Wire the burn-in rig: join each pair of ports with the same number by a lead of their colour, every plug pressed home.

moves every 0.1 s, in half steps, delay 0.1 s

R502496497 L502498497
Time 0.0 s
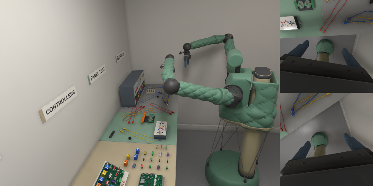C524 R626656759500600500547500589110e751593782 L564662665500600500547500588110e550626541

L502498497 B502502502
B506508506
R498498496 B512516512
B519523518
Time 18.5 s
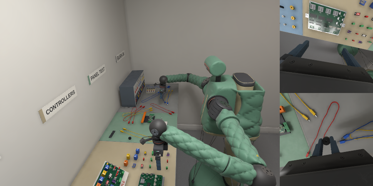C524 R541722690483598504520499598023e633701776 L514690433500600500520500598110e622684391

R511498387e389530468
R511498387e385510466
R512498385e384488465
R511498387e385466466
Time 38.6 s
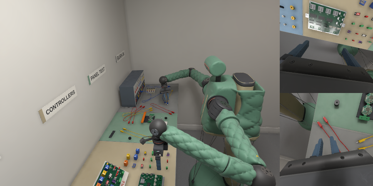C524 R557722674513591460405500469024e642684779 L514690433500600500520500598110e622684391

R543522440500464500500
R542532441500464500500
R535544456500472500500
R521550476500484500500
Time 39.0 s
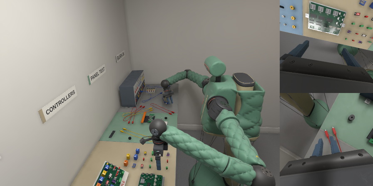C524 R565728661524591465417500445024e631689777 L514690433500600500520500598110e622685391

R511548491498492499500
R504534498
R503518499499500502500
hold
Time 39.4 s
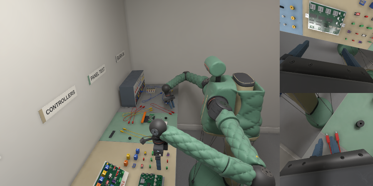C524 R567737658526590466420500440024e631692777 L514690433500600500520500598110e622685391

hold
hold
hold
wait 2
R502498504
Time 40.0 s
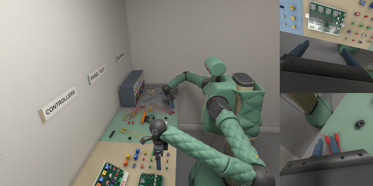C524 R567738658525591466420500440024e631692777 L514690433500600500520500598110e622685391

hold
hold
hold
R502512501
R502524501500498500500
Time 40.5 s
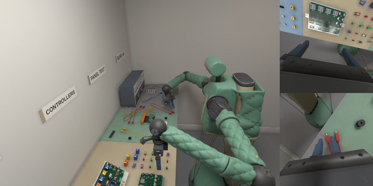C524 R567738659525591466420500440024e631693777 L514690433500600500520500598110e622685391

R502532501
R502532501500498500500
R502528501
R502524501
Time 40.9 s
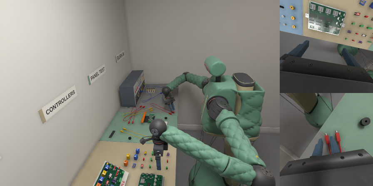C524 R567745659526590466421500439024e631695776 L514690433500600500520500598110e622685391

R502518501
R502512501
R502506501
R503504502
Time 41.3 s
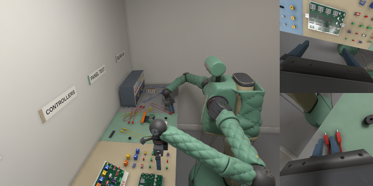C524 R567749659526591466421500439024e631697776 L514690433500600500520500598110e622685391

hold
hold
R502498501500500500476
hold
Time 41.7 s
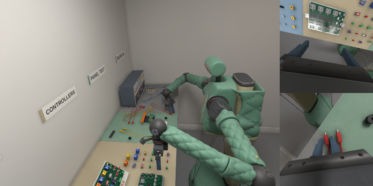C524 R567749659526591466421500439024e631697776 L514690433500600500520500598110e622685391

hold
hold
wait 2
R503482499
R502460501e491486499
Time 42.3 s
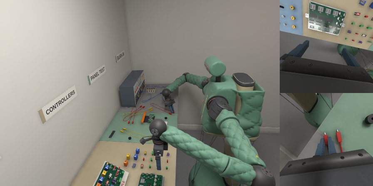C524 R567749659526591466421500439012e631696776 L514690433500600500520500598110e622685391

R499432504500502500500e495472504
R495414511499508502500
R487408523500518500500
R479412534500530500500
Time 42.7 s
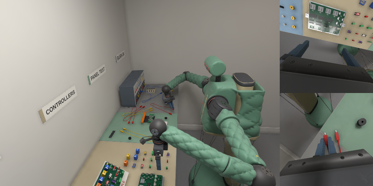C524 R566734660524591465418500443012e633690777 L514690433500600500520500598110e622684391

R474424543500536500500
R473438544498538499500
R471442546498540499500
R470446548500540500500
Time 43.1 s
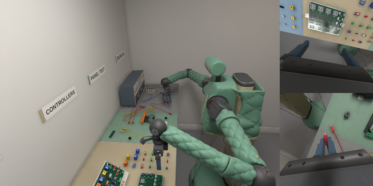C524 R560719669515590460406500466012e642683779 L514690433500600500520500598110e622684391

R469450549502540501500
R468458551500540500500
R466466554499540502500
R464478560499540502500
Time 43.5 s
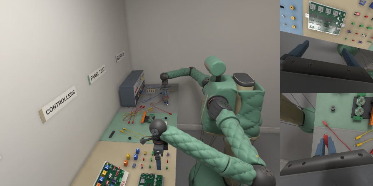C524 R553709679503591458400501495012e650680780 L514690433500600500520500598110e622684391

R462488566500540500500
R461494568500540500500
R460498567502538501500
R459498569502540501500
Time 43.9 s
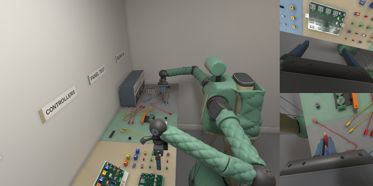C524 R545707693490590458403501524012e657678780 L514690433500600500520500598110e622684391

R460498567502540501500
R460498570500540500500
R460498570500540500500
R461498568502538501500
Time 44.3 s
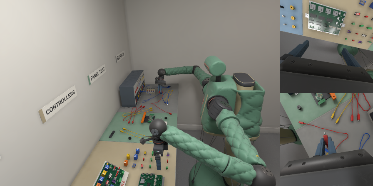C524 R536707707479591463414501551012e660677780 L514690433500600500520500598110e622684391

R460498570502540501500
R461498568502540501500
R463498569500540500500
R462498571499540502500e492498502
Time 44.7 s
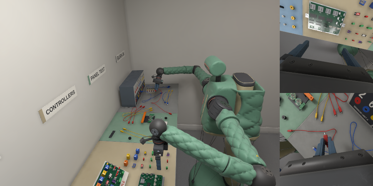C524 R527707721469591471432500574012e661677780 L514690433500600500520500598110e622684391

R462500571501540503500e487496501
R463500569502538501500
R463504569500540500500
R464512565500540500500
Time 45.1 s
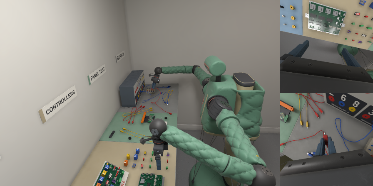C524 R518708736462591481456501590012e659677780 L514690433500600500520500598110e622684391

R466522564502540501500
R469530561502540501500
R471536560502540501500
R470540559502540501500
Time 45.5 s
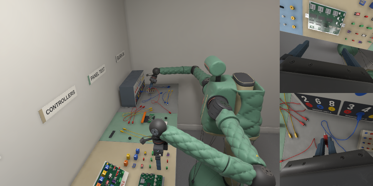C524 R511713750458591493485500599012e656679780 L514690433500600500520500598110e622684391

R469544556500538500500
R467548555500536500500
R464550546502530501500
R461550536502522501500
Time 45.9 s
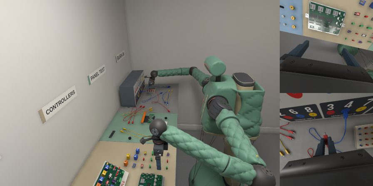C524 R504723762458591504511500599012e650682780 L514690433500600500520500598110e622684391

R463546523500514500500e456512497
R468538512500506500500e459510496
R477524509
R485518504
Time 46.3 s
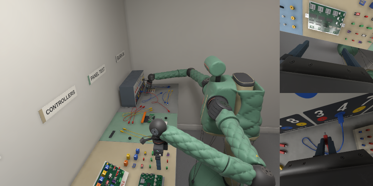C524 R496733766459591508520500598012e644684779 L514690433500600500520500598110e622685391

hold
hold
hold
R503498499
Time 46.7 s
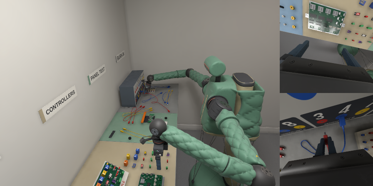C524 R495735766459591508520500598012e643685779 L514690433500600500520500598110e622685391

hold
R501498498
hold
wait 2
R492498502
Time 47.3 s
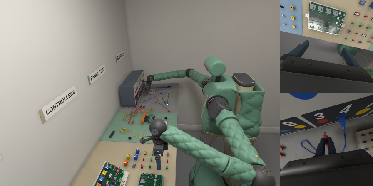C524 R494735766459591508520500598012e642685779 L514690433500600500520500598110e622685391

R481498504
R471498507
R468498508
R475498505
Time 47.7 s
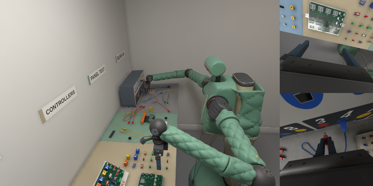C524 R490735767459591508520500598012e637686778 L514690433500600500520500598110e622685391

R483496503
R491496503
R492496504
R493498503
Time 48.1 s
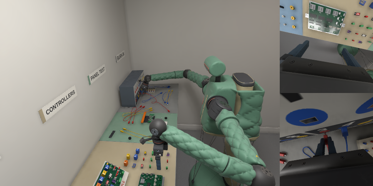C524 R486735768459591508520500598012e634687778 L514690433500600500520500598110e622685391

R492498502
hold
hold
R497500501
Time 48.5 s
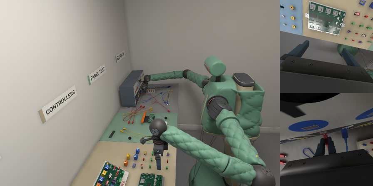C524 R485735768459591508520500598012e633687778 L514690433500600500520500598110e622685391

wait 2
R492500502501500503500
R486502503501500506500
R482502505501500506500
R483502503501500506500
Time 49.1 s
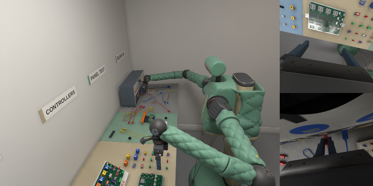C524 R484735768458590509520500598012e632687777 L514690433500600500520500598110e622685391

R482504505502500508500
hold
R493502503501500503500
R502500501501500498500
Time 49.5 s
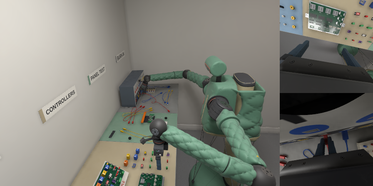C524 R484735768458590509520500598012e632688777 L514690433500600500520500598110e622684391

R503498499
hold
hold
hold
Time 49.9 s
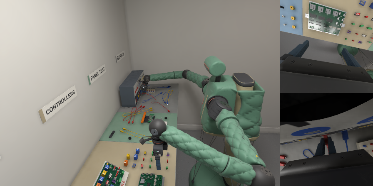C524 R484735768459591509520499598012e632687777 L514690433500600500520500598110e622685391

R501498498497500501512
hold
R501500498500498500500
R502498501
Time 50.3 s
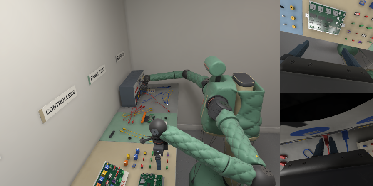C524 R483735768459591508520500598024e632687777 L514690433500600500520500598110e622685391

R503494502
R510482500
R517468497500502500500
R529450500500510500500
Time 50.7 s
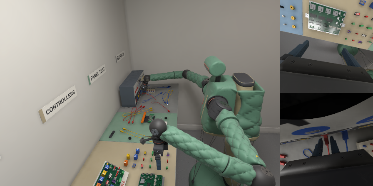C524 R485733768459591509520500598024e634687778 L514690433500600500520500598110e622685391

R541442504500520500500
R547452510500530500500
R544466513500536500500
R540480515500538500500
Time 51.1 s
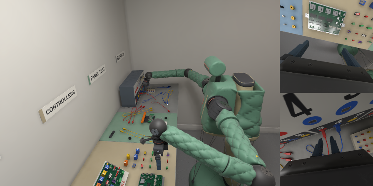C524 R493723769461591515536500593024e640684779 L514690433500600500520500598110e622685391

R538486519500538500500e513492502
R539490517500540500500e509492501
R541492518500540500500e509494501
R542494516500540500500e509498501
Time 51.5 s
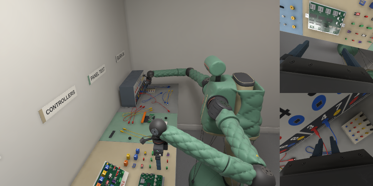C524 R501721773466591526561500579024e644682779 L514690433500600500520500598110e622684391

R540494515500538500500e509498501
R540496515500538500500
R542498516500538500500
R542498516500540500500
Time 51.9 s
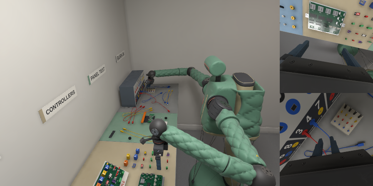C524 R509720776475590535581500559024e647681780 L514690433500600500520500598110e622684391

R543498515500540500500
R543498515500540500500
R543498515500540500500
R543498515498538499500
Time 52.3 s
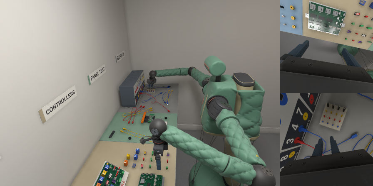C524 R518720779486590540594500533024e650681780 L514690433500600500520500598110e622684391

R543498515498540499500
R542498514500538500500
R544498513500540500500
R544498513500540500500
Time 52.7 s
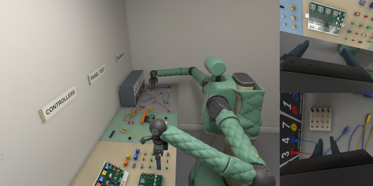C524 R526720782498591542600500505024e652680780 L514690433500600500520500598110e622684391

R544498513500540500500
R543502512500538500500
R541506511500538500500
R540508512500540500500
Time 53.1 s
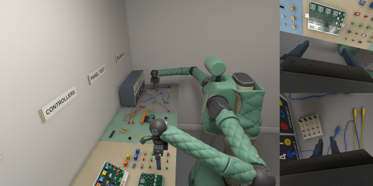C524 R535721784510591541597500476024e655680780 L514690433500600500520500598110e622684391

R538510511500540500500
R539514510500540500500
R538518509501538498500
R535528509498536499500
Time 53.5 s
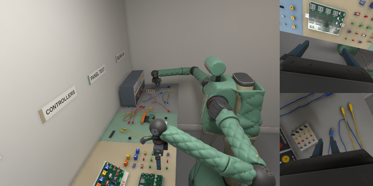C524 R543724787521591537586501449024e657680780 L514690433500600500520500598110e622684391

R532538507498532499500
R524550504500524500500e502500501
R513554502500514500500
R506538502
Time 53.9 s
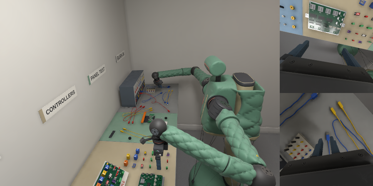C524 R549733788529591531573500432024e659680780 L514690433500600500520500598110e622684391

R504526501
R503510499
hold
hold
